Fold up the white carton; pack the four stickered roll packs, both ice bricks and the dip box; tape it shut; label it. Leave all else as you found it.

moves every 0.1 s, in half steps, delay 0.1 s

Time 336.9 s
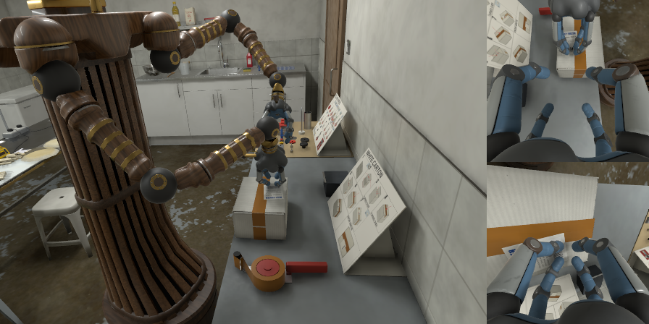C526 R515658531506593537580474554029t500475679i525500679m500524679r475500679e423613452 L525630576491576436422455457099t500560679i559500678m500441679r441500679e476508678

R496512499
hold
Rt500496501
Rt500495502r499498501
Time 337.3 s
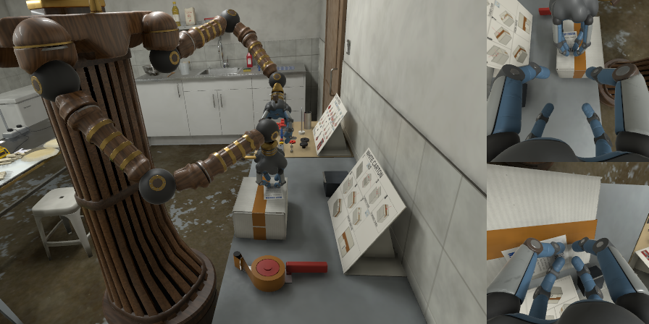C526 R514660530506593537580474554026t500478678i525500679m500524679r476502678e422614453 L524629576491576436422455457099t500560679i559500678m500441679r441500679e476508678

hold
Rr498498501
Rt500494503r497497501
R498500500
R498488500t500492503i501500500m500502500r496497502
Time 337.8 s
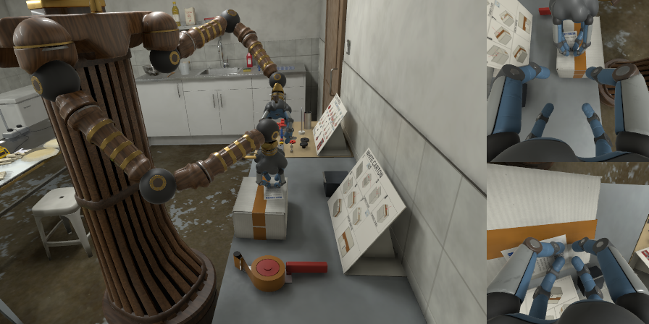C526 R515660531506593537580474554027t500478677i525500679m500524679r477500678e422614453 L525630576491576436422455457099t500560679i559500678m500441679r441500679e476508678

R495460491t500486503i507500500m500507500r490499502e510484487
R492426481t500484501i512500500m500513500r487501500e513476476
R481422457t500487499i516500500m500516500r485502499e502480468
R468440433t500488498i518500500m500518500r484501499e483494459
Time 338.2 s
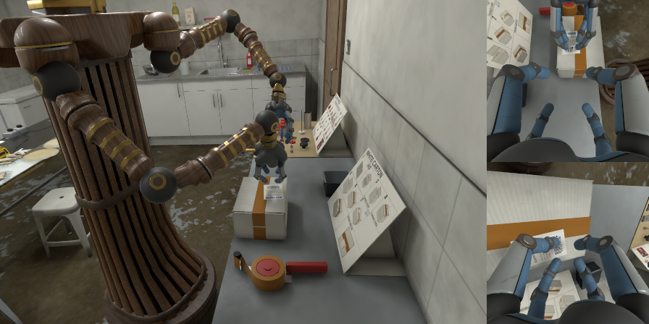C526 R514649528506593537580473554052t500461680i533500679m500533678r466499679e423611450 L525630576491576436422455457099t500560679i559500678m500441679r441500679e476508678

R462458418t500487499i518500500m500518500r483501500e470502456
R459468412t500489499i514500500m500514500r486500500e462506455
R457470410e460506454
R455472409t500498500e460500450
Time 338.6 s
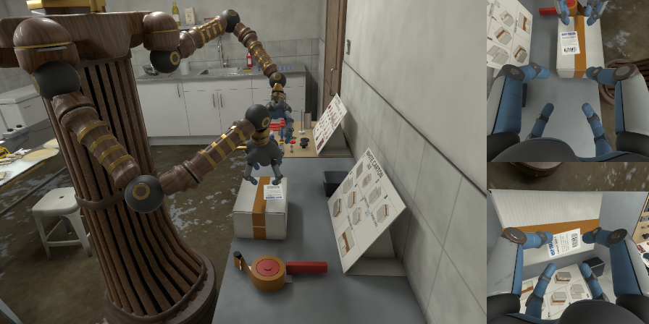C526 R506640510507593537580473553086t500446679i552500679m500552678r447500679e416612440 L525629576491576436422455457099t500560679i559500678m500441679r441500679e476508678

R455474409r499500500e462482435
R455472409e462464418
R455472409e459456416
R455472409e456452420
